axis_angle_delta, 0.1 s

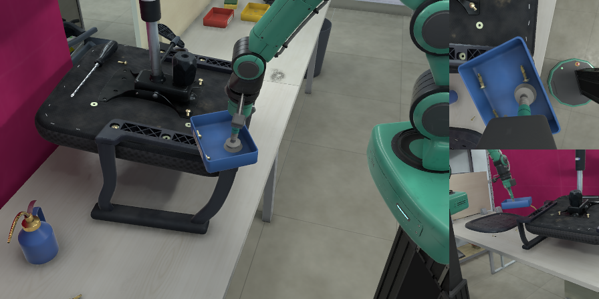R 390 -238 301, 8 -21 -97, -97 19 -12, 0. Camera 545 613 994, -12 -77 -63, -99 16 0

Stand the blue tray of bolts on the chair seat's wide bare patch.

position: -2.8 -4.9 0.0; rotation: -0.15 -0.07 -0.99 7.2
